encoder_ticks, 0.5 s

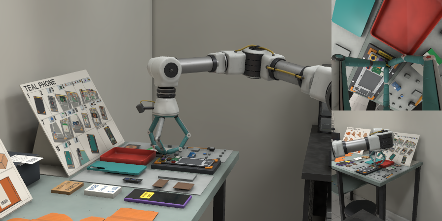R joints 114 41 -100 85 -79 86 -47, 633 -156 6, 0 5 -100, -1 -100 -5, 8, tips 0 -9 165, 10 5 167, -10 4 167. Torso joints 186. Base. Camera 153 1343 476, 30 -94 -19, -95 -30 0
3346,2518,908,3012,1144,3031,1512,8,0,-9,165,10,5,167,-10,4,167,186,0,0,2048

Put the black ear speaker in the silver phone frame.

3331,2489,903,2953,1173,3072,1477,0,0,-7,165,3,3,164,-4,3,164,186,0,0,2048
